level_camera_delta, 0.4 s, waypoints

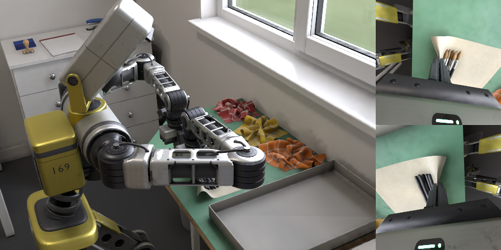R -12 829 1101, 1 100 0, -91 1 -42, 2. L -68 829 1220, 0 100 0, 91 0 43, 2. Base. Camera 875, -3 50 86, 100 5 0

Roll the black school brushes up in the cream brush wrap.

R503499501499500503503 L502499501499500502503
